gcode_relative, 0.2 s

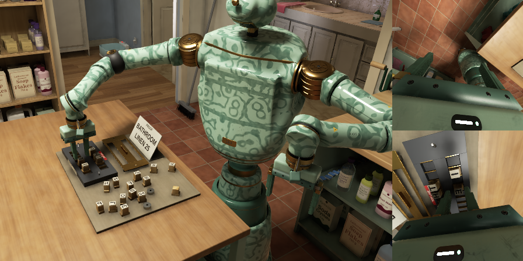R 487 -426 76, 0 0 -100, 95 -32 0, 32. L 395 322 182, 0 0 -100, 0 -100 0, 110. Base. Camera 1166 506 799, -73 -47 -49, -56 83 4

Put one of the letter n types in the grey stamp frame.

T1 G91 G1 X5.1 Y27.2 Z2.5 A0.0 B0.0 C9.4 S31.8
